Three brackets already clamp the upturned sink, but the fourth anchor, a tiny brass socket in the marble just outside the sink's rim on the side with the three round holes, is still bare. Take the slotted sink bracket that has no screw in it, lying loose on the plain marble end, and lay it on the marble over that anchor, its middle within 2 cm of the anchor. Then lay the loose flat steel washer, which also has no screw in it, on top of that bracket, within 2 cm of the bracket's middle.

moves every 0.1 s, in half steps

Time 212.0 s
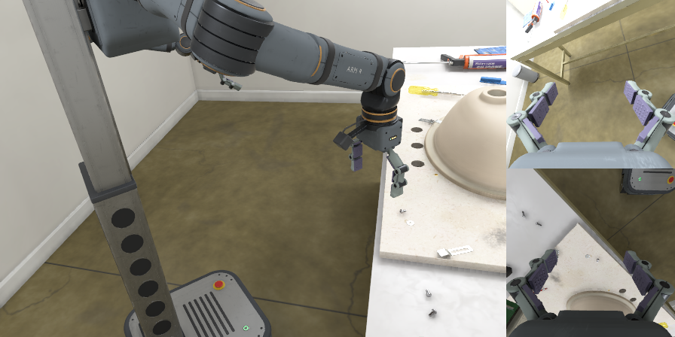C532 R550626432500600500453500588106e490533391 L479625606582557498471540413106e359564589

R497498499500500500493 L498498501
R503502497501502497500
R512510492502504493472
R530526483505508485500
R549544472508514476462
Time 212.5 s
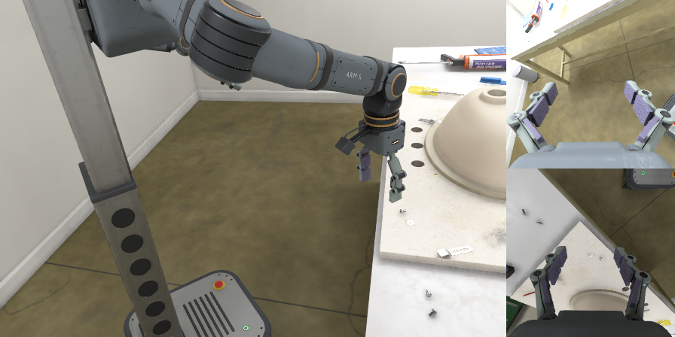C532 R553629431504600501455500589075e489535391 L479625606582557498471540413106e359564589

R567562461510518469500
R577572455512522464467
R582578451514524461500
R584578451513526459488
R584576451513524459500
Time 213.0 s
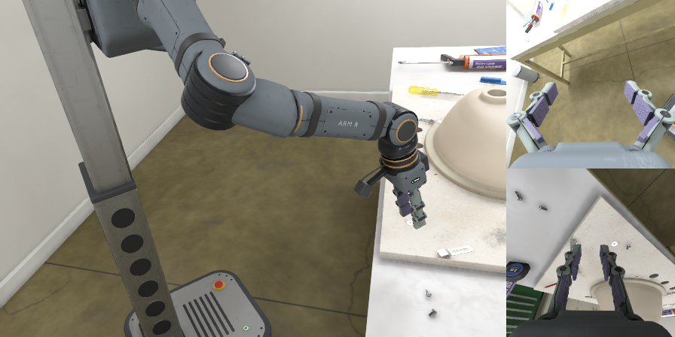C532 R569643422527596508469501595032e482553396 L479625606582557498471540413106e359564589

R583574453513524459500
R571564460511520464500
R552550468507516472500
R533530480504512482500
R515514488500506489500
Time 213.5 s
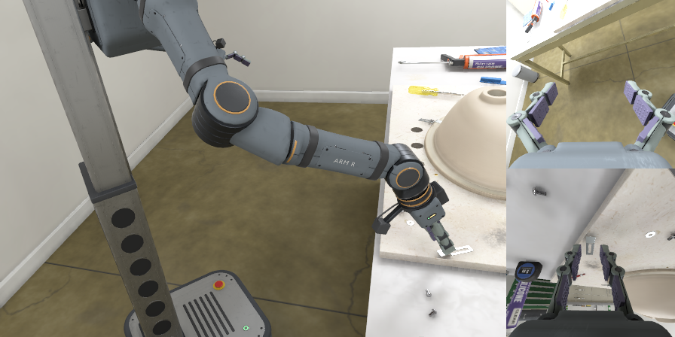C532 R581654415546588510481499598032e482566405 L480625606582557498471540413106e359564589

hold
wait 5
R498496501
hold
hold
R497496499
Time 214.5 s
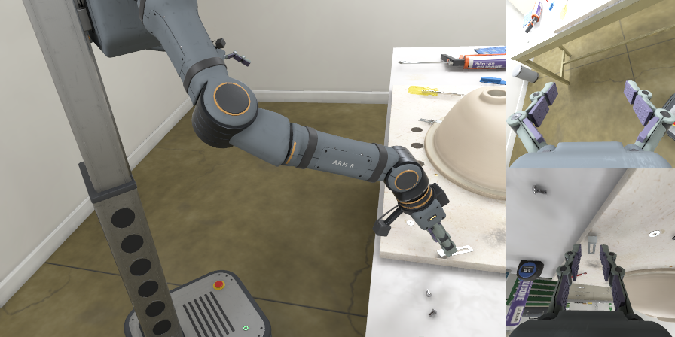C532 R581654415547588509481500598032e482567406 L480625606582557498471540413106e359564589

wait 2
R498498501500500500497
R501506502500502500500
R506514504500504500496
R508522506500506500500
R509526507
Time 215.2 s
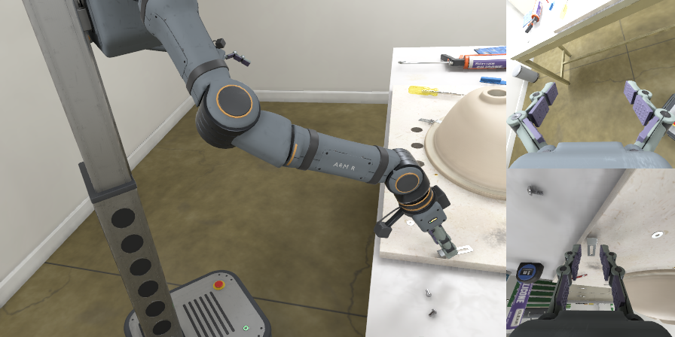C532 R582657415547588508483500599032e482569408 L479625606582557498471540413106e359564589

R506524506
R504518505
R501510502
hold
hold
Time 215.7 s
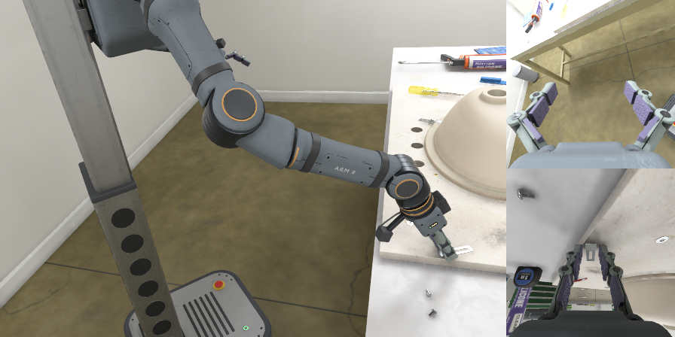C532 R583660416547588508484500599028e484572412 L479625606582557498471540413106e359564589

R497498499499500498472
hold
hold
hold
R500498500
hold
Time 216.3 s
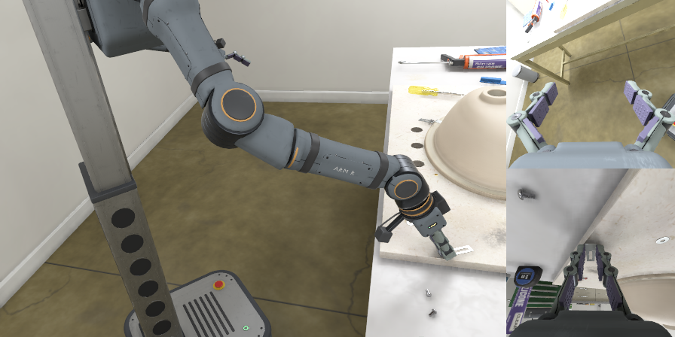C532 R583660416548587508484500599017e484572412 L479625606582557498471540413106e359564589

hold
hold
R498490501
R499484504500496500500
R504470516500488500500
R507460531500476500500
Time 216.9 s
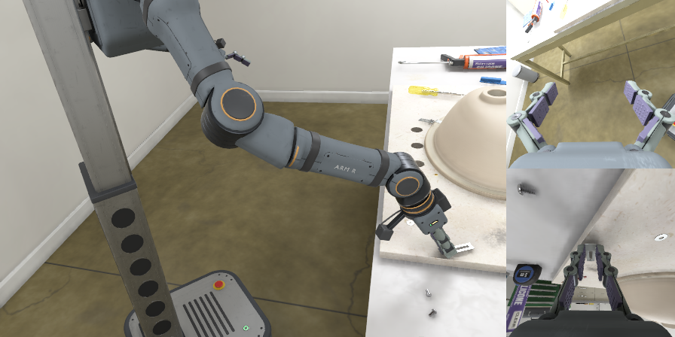C532 R583658417548587508482500598017e484571411 L480625606582557498471540413106e359564589

R516454556500460500500
R523454577500448500500
R531460597502440499500
R532468607503436501500
R532474607502436499500
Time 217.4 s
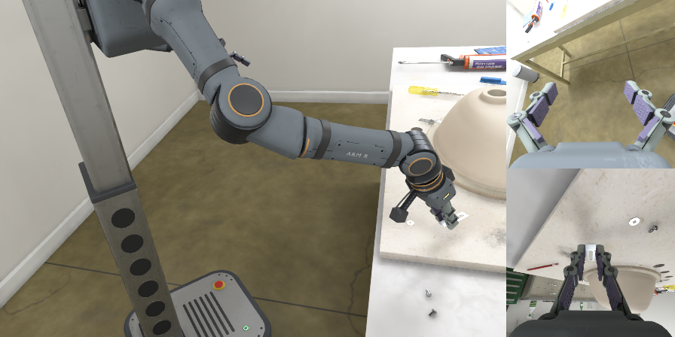C532 R588651431542588523451500587017e488571414 L479625606582557498471540413106e359564589

R529480600500440500500
R523484581500452500500
R516488558500466500500
R508492533
hold
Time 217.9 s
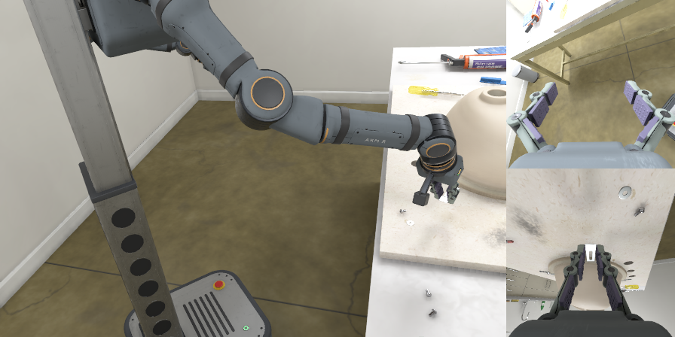C532 R593648446533588535427500568017e497572425 L480625606582557498471540413106e359564589

hold
R498498501
L497498499
hold
hold
R498496501 L497500499
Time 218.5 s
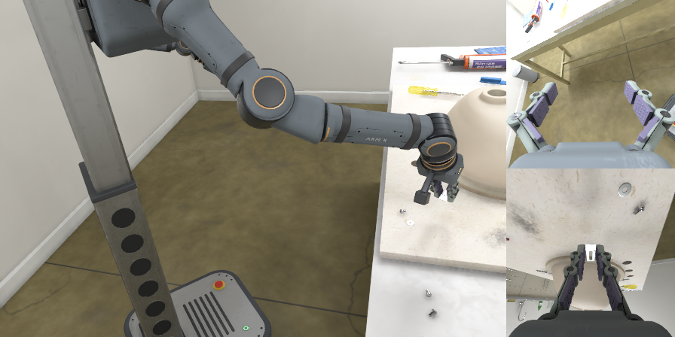C532 R593648447532588536426500568017e498572426 L479625606582557498471540413106e359564589

Re499506498 L497504499e501508497
R497496499e498510494 L497510499e501514497
Re496516489 L498516501e502520499
Re495520487 L498522501e502526499
R498496501500498500500e494524483 L498528501e500530500
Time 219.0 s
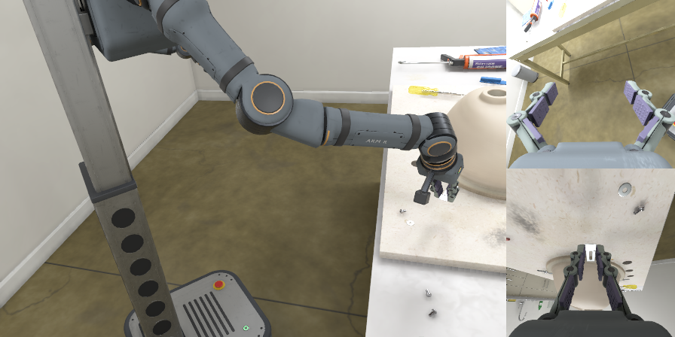C532 R593648447533588536426500568017e497573424 L479628606582557498471540413106e359567589

Re495528480 L498532501e500536500
Re494530479 L497538499e500540500
Re494532477 L497542499e500544500
Re495534474 L497546499e500548500
Re497536474 L498550501e500552500
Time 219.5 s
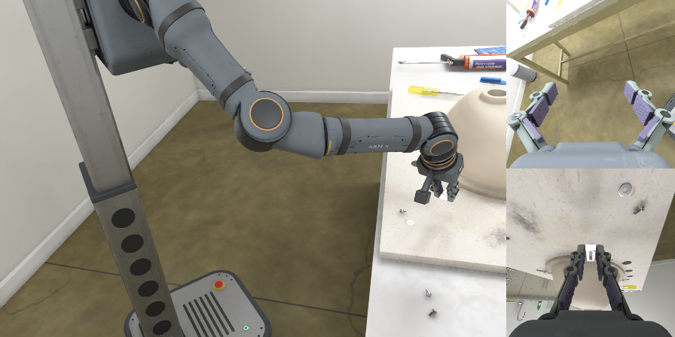C532 R593648447532588536426500567017e496579420 L479637606582557498471540413106e359574589

Re496538472 L498552501e500556500
Re499536473 L498556501e502558499
Re499536473 L498558501e501560497
Re501534472 L498560501e501564496
Re501534474 L497560499e501564496
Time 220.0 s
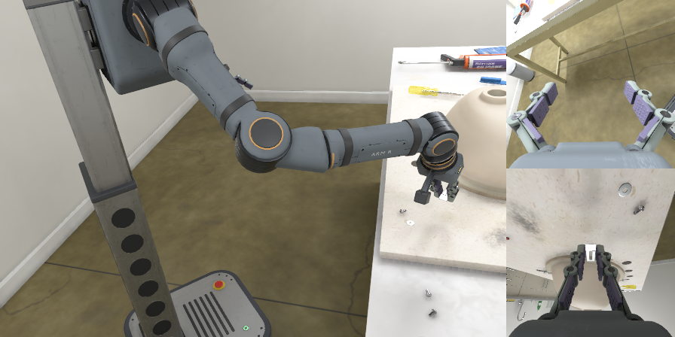C532 R593648447532588536426500567017e495587414 L480648606582557498471540413106e359586588

Re501534474 L497560499e501564496
Re502532476 L497560499e501562497
Re504532475 L496560501e504564499
Re505530477 L498558501e502560499
Re505530479 L498556501e501558502
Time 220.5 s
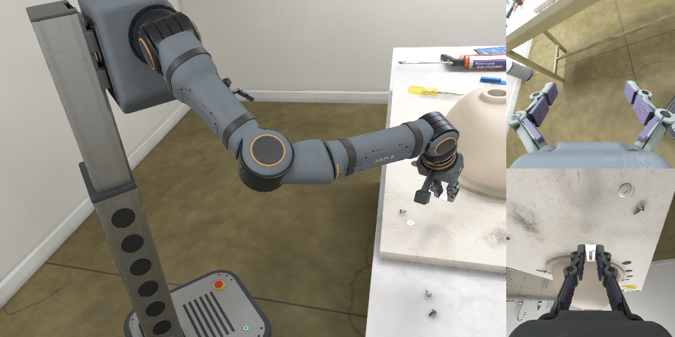C532 R593648447532588536426500567017e495593409 L479659606582557498471540413106e359598588

Re505530479 L498554501e499556504
Re506528481 L498550501e500552506
Re505524483 L498546501e499548504
Re503522486 L497542499e501544502
Re502520489 L497538499e500540500
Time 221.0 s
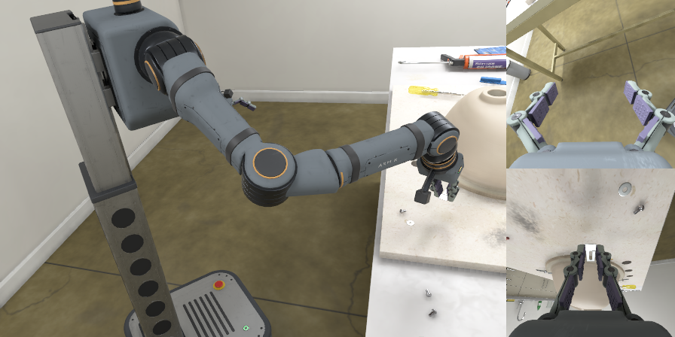C532 R593648447532588536426500567017e496598405 L479670606582557498471540413106e359608589

R497500499e503518490 L497534499e500536500
Re502514493 L498528501e500530500
L498522501e502524499
L498516501e501518497
Le501512497
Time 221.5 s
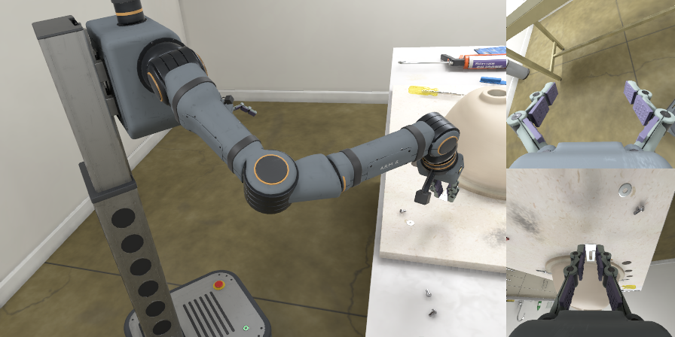C532 R593648447532588536426500567017e497600403 L479675606582557498471540413106e359614589

hold
hold
hold
R501500515500492500500
R505502532500482500500
R512504564499464498500
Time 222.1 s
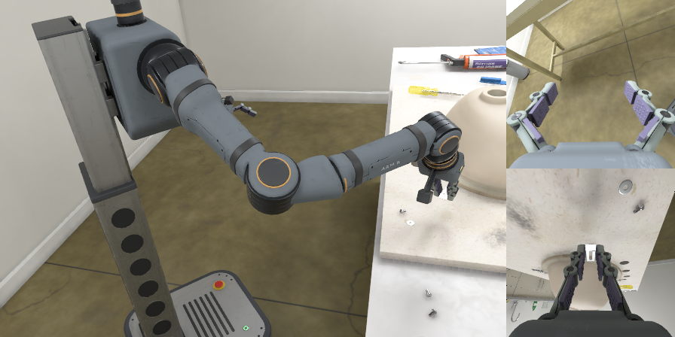C532 R594648449530588538422500563017e498603405 L479675606582557498471540413106e359614589

R520506593499448498500
R527512616499434498500
R533516626500428500500
R534524624500428500500
R533530609499434498500
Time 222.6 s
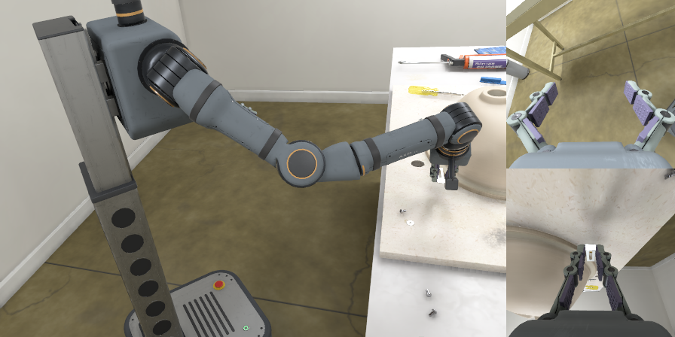C532 R600651468513587547404499529017e512610432 L480675606582557498471540413106e359614589

R525532582499448498500
R516534552497464499500
R507530525497480499500
R501528510
R498520501
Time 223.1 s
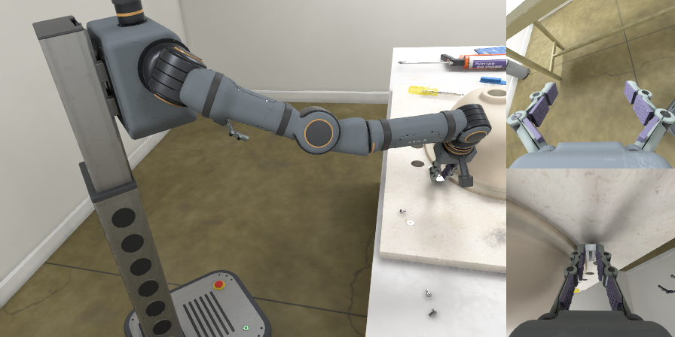C532 R604658479501588548400500503017e521601449 L479675606582557498471540413106e358614589

R498514501
hold
hold
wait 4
R497498497
hold
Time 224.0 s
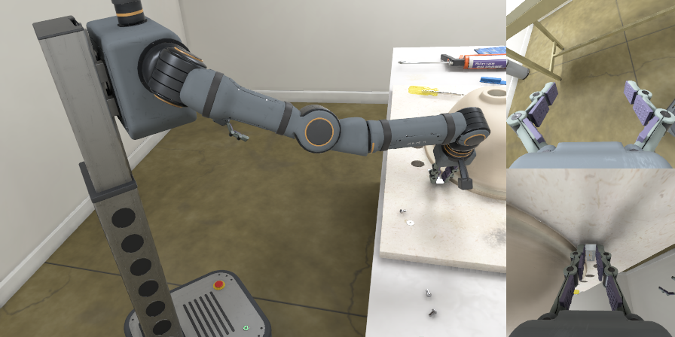C532 R604660479502588548400500504017e522601449 L479675606582557498471540413106e359614589

hold
R495498498
hold
hold
hold
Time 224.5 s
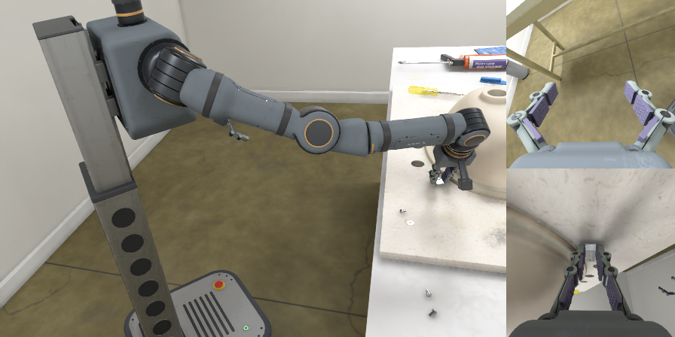C532 R604660479502588548400500504017e522601449 L479675606582557498471540413106e359614589

R497498499500500500510
R498498501500500500506
hold
hold
R496496499
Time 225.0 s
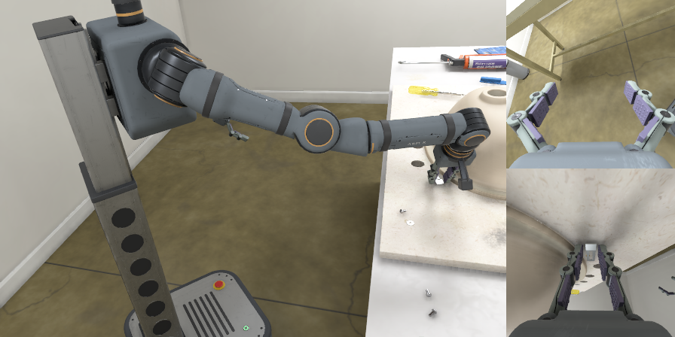C532 R604660479502588548400500504024e522601449 L479675606582557498471540413106e359614589

R496490499
R495482498499498498500
R494468494493494492500
R487460488486488484500
R477456476473478473500
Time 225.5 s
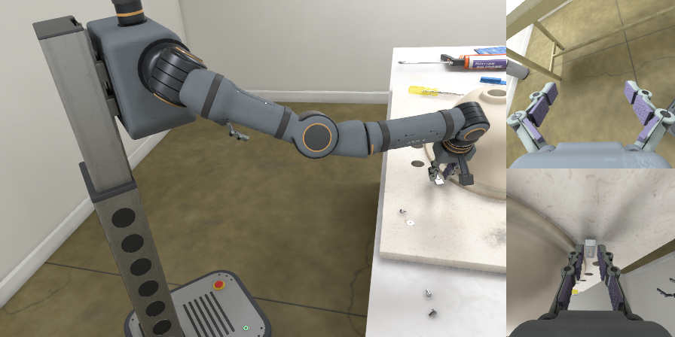C532 R603656478503589546400503501023e520604447 L480675606582557498471540413106e359614589

R467462467464468466500
R457470458455462459500
R453480451452458456500
R449488448450456454500
R449492446450456454500
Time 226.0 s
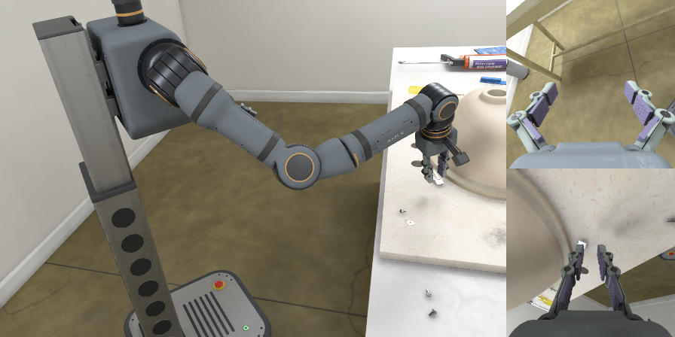C532 R596651470521595522407526474023e508616436 L479675606582557498471540413106e359614589

R449496446448454455500
R449498446447456453500
R449498446447454453500
R449500448449456452500
R449502448450456454500
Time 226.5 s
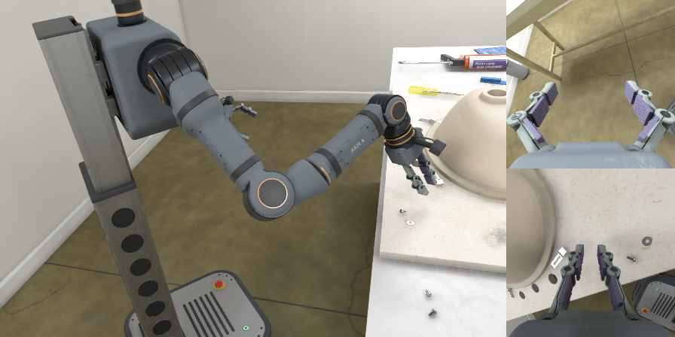C532 R586651460548588498431536437023e493620417 L479675606582557498471540413106e359614589

R450504450450456454500
R450504450449454452500
R449506452449454452500
R450510454450454454500
R449516459450454454500
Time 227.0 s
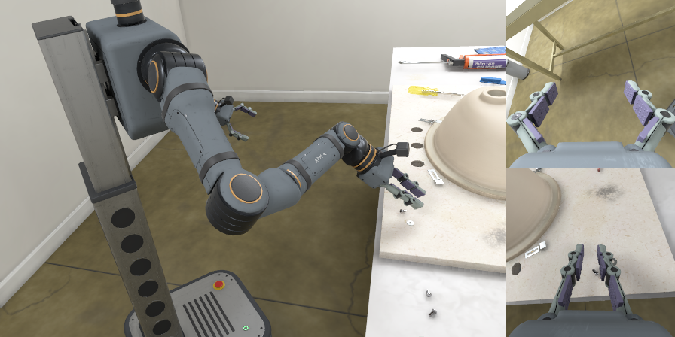C532 R577652449576564489465526410023e482602395 L479675606582557498471540413106e359614589

R454522466451456458500
R458526471455458459500
R468524477463466469500
R477520483472476476500
hold
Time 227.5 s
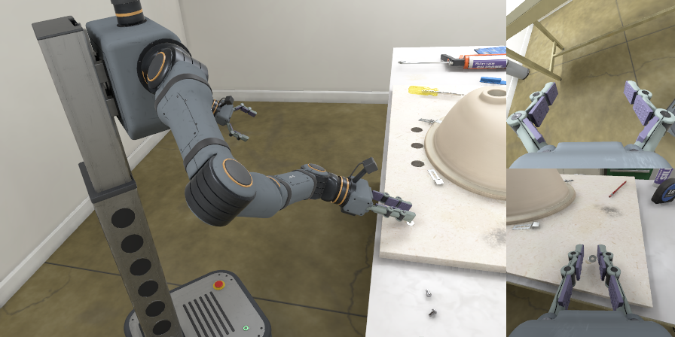C532 R570657443591540496494503400023e476593389 L479675606582557498471540413106e359614589

R494506496493494492500
R497500499
hold
hold
hold
R497498499
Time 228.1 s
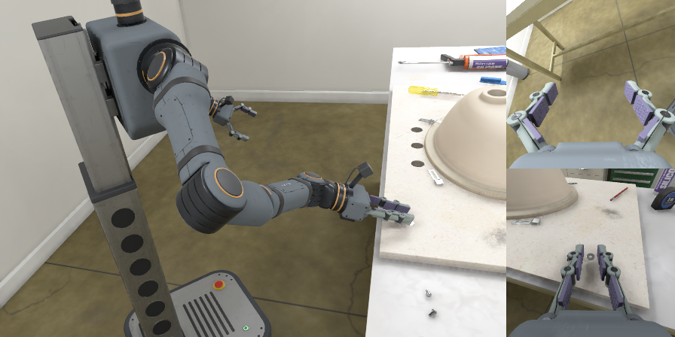C532 R569658443593537497496500400023e473596389 L479675606582557498471540413106e359615589

hold
R500502500
R506508500498500501500
R510512499
R510516499
R506516500
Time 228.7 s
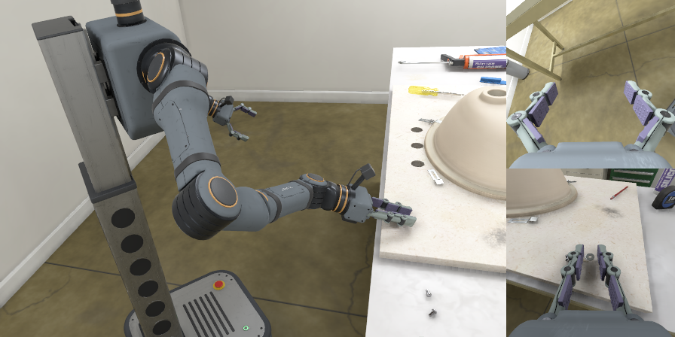C532 R571659443593537496496500400023e470601390 L479675606582557498471540413106e359614589

R502516499
R500510500
hold
hold
hold
